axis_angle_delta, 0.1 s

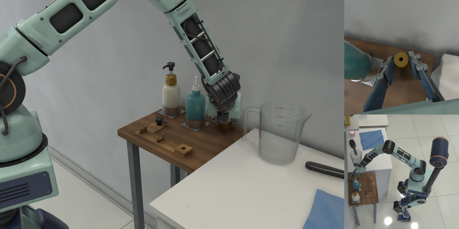R 658 109 35, 44 54 -72, 77 -64 0, 35. Camera 74 -689 558, 39 80 -45, 90 -45 -2

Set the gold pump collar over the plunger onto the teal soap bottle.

position: 0.0 0.0 1.7; rotation: -0.69 -0.63 -0.36 0.1; gripper: 2.6
